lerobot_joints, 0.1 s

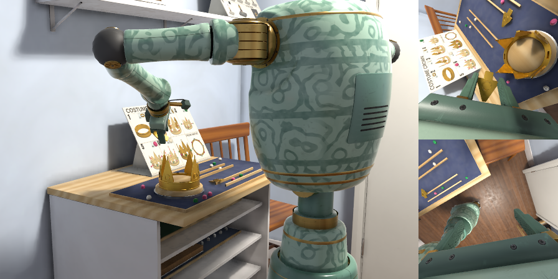R joints 49 86 -25 115 150 -140 83, 351 -448 370, 0 0 -100, 0 -100 0, 110. L joints 95 57 -115 117 60 -34 131, 493 165 208, 48 -48 -74, -48 56 -68, 43. Torso joints 370. Base. Camera -701 1033 438, 73 -66 -17, -67 -74 0
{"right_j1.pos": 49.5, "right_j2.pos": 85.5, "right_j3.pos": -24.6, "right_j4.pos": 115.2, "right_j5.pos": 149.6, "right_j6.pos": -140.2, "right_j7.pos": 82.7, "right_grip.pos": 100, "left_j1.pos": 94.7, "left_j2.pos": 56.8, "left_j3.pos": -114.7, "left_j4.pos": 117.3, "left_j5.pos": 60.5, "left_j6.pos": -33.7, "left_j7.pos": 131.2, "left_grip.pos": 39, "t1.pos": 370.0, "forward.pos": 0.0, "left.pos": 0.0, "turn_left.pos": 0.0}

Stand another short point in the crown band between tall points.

{"right_j1.pos": 49.4, "right_j2.pos": 85.6, "right_j3.pos": -24.5, "right_j4.pos": 115.1, "right_j5.pos": 149.5, "right_j6.pos": -140.1, "right_j7.pos": 82.6, "right_grip.pos": 100, "left_j1.pos": 94.2, "left_j2.pos": 57.2, "left_j3.pos": -114.4, "left_j4.pos": 118.0, "left_j5.pos": 58.8, "left_j6.pos": -34.1, "left_j7.pos": 131.3, "left_grip.pos": 30, "t1.pos": 370.0, "forward.pos": 0.0, "left.pos": 0.1, "turn_left.pos": 0.0}
